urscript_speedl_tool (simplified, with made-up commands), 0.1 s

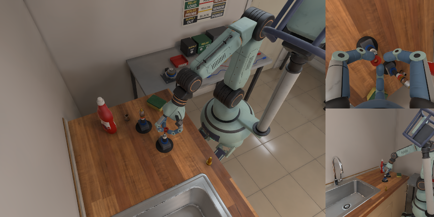R 4 717 486, -36 89 -28, -87 -21 45, 23, tips 0 -20 133, 15 9 132, -17 11 133. Base. Camera 834, 0 76 65, 100 0 0

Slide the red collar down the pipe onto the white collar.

speedl(in_tool([0.020, 0.001, 0.026, -0.11, 0.02, -0.04]), a=5)
rq_move(221)
set_thumb([0.000, 0.000, 0.000])
set_index([0.000, 0.000, 0.000])
set_middle([0.000, 0.000, 0.000])
set_base([0.000, 0.000, 0.00])
